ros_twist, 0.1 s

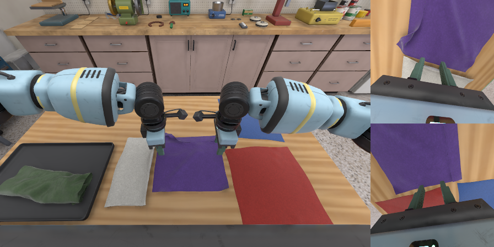R 445 -121 922, 0 0 -100, 100 -1 0, 39. L 444 86 920, -1 -1 -100, -99 -11 1, 38. Base. Head 0 49. Camera 169 0 1357, 66 0 -75, 0 -100 0

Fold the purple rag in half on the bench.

right_twist: {linear: {x: -0.017, y: 0.003, z: -0.005}, angular: {x: 0.00, y: 0.00, z: 0.00}}
right_gripper: {position: 0.039}
left_twist: {linear: {x: -0.012, y: 0.002, z: -0.016}, angular: {x: 0.00, y: 0.01, z: -0.33}}
left_gripper: {position: 0.038}
cmd_vel: {linear: {x: 0.000, y: 0.000}, angular: {z: 0.00}}
head: {pan: 0.00, tilt: 0.00}
